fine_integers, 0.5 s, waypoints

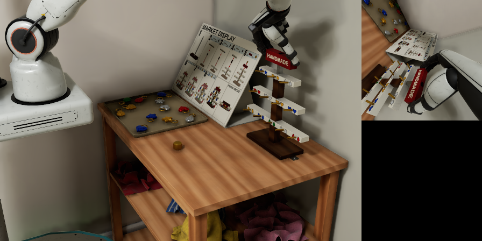R 740 -245 313, 52 -2 -85, 2 100 -1, 117, tips 21 -3 177, 33 135 178, 9 136 178, -14 61 80, -31 60 72. Camera -146 -1335 726, 41 81 -42, 89 -45 -1
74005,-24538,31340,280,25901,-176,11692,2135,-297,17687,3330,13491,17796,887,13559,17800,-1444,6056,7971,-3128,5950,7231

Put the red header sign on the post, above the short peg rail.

73968,-24522,28291,-74,25925,-51,10235,2169,1639,17868,3279,12417,17900,889,12654,17793,-1476,6096,7958,-3070,5947,7219
